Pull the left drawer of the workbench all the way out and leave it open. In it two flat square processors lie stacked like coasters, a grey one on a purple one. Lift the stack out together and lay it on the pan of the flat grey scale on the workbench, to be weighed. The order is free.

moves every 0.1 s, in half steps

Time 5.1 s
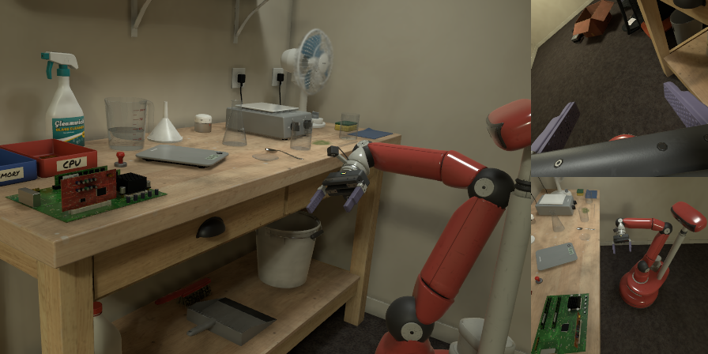C515 R544597547450548428433531567110e634572527

R498500500500500500460
R488508499504500504460
R473518497511502507460
R455530493517504512460
R438538489524506517500
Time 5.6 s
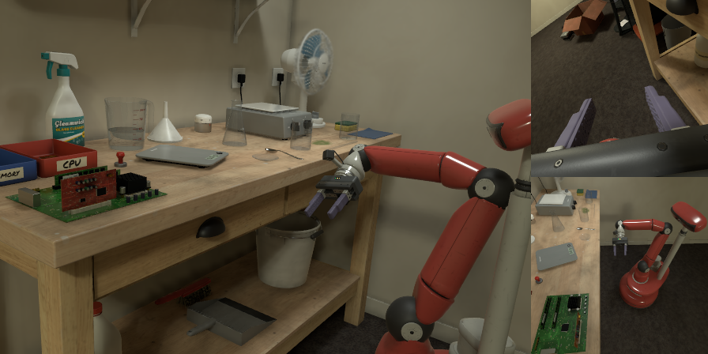C515 R537602546445551434432519571057e634572527

R430542486527506521500
R430540484529506521500
R431538482531506521500
R433534481531506523500
R435528479531504523500
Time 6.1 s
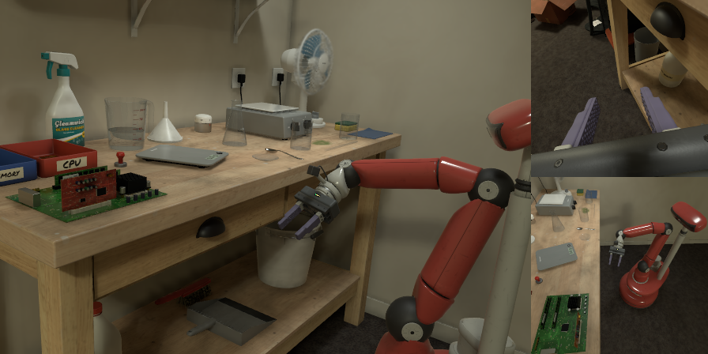C515 R521611541433555449435489575053e634572526

R439524479531504521500
R443520478531506521500
R447514476531508523500
R451510475531508521500
R457506477531508521500
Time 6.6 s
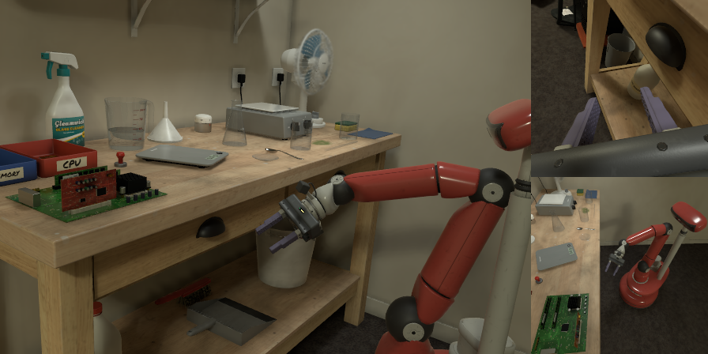C515 R506616535421552469444457570053e634571526

R461504478531508521500
R465502480530510519500
R468500482530512519500
R472498483530512519500
R476498487528512519500
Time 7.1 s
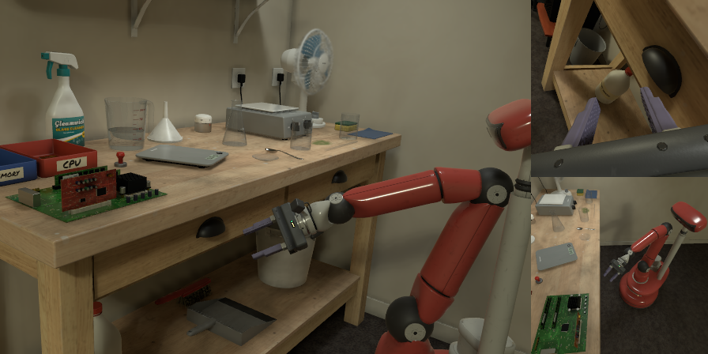C515 R496617529409542493462427556053e634571527

R479496488528514519500
R481496490528516517500
R483494492528516517500
R485496494528516519500
R489496493526518519500
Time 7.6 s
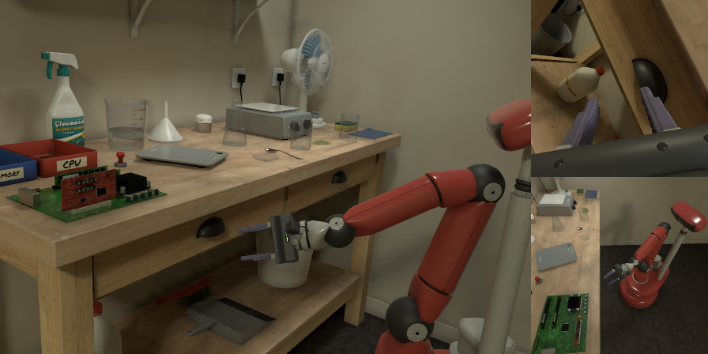C515 R492616526404525515483409538053e629570528

R489494495526518519500
R492494497526518519500
R492494497526520519500
R494496499526520517500
R496496500524520517500
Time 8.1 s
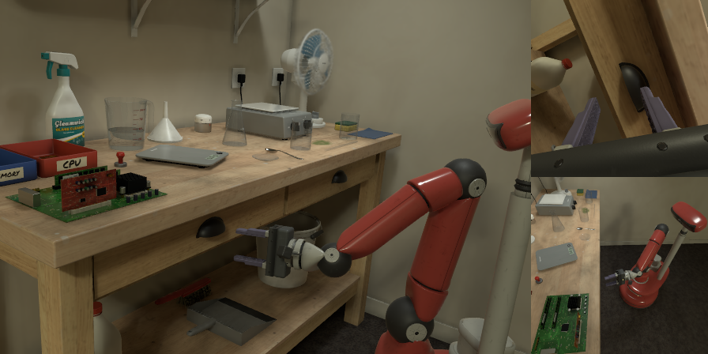C515 R490615525407503536503401516053e617567525

R496496502524520519500
R496496502524520519500
R498496502524520519500
R500496500524520519500
R500496502522520520500
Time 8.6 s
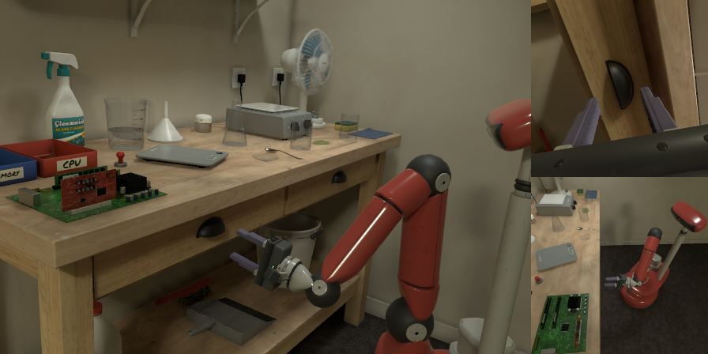C515 R489614525416477550521403491053e596565523

R502496502520518518500
R502498502516514512500
R502498502509508507500
hold
hold
hold
